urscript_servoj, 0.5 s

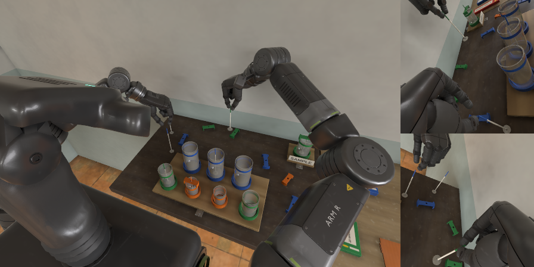R joints 102 28 -74 76 102 -71 -16, 567 -47 243, 4 6 -100, 42 91 7, 0, tips 15 37 124, 16 53 126, 7 44 72, -10 40 64, -21 39 58. L joints 78 55 -55 105 96 -74 -14, 484 187 168, 3 -6 -100, -50 87 -7, 4, tips 15 -33 124, 15 -61 126, 7 -44 74, -10 -40 66, -22 -40 59. Torso joints 253. Base. Camera -5 -198 652, 66 32 -68, 39 -92 -6
servoj([1.7728, 0.4905, -1.2834, 1.3247, 1.7851, -1.2405, -0.2812]) # right
rq_move(255) # right
set_thumb([0.015, 0.037, 0.124]) # right
set_index([0.016, 0.053, 0.126]) # right
set_middle([0.007, 0.044, 0.072]) # right
set_ring([-0.010, 0.040, 0.064]) # right
set_little([-0.021, 0.039, 0.058]) # right
servoj([1.3696, 0.9579, -0.9526, 1.8243, 1.6744, -1.2891, -0.2357]) # left
rq_move(244) # left
set_thumb([0.015, -0.033, 0.124]) # left
set_index([0.015, -0.061, 0.126]) # left
set_middle([0.007, -0.044, 0.074]) # left
set_ring([-0.010, -0.040, 0.066]) # left
set_little([-0.022, -0.040, 0.059]) # left
set_torso([0.253])
set_base([0.000, 0.000, 0.0000])

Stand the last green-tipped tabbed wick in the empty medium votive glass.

servoj([1.7503, 0.7886, -1.1914, 1.7091, 1.9551, -1.3290, -0.3305]) # right
set_thumb([0.015, 0.039, 0.124]) # right
set_index([0.016, 0.051, 0.125]) # right
set_middle([0.007, 0.044, 0.073]) # right
set_little([-0.021, 0.039, 0.059]) # right
servoj([1.3702, 0.9571, -0.9527, 1.8241, 1.6732, -1.2885, -0.2373]) # left
set_middle([0.007, -0.044, 0.073]) # left
set_ring([-0.010, -0.040, 0.065]) # left
set_little([-0.021, -0.040, 0.060]) # left
set_base([0.000, 0.000, -0.0002])
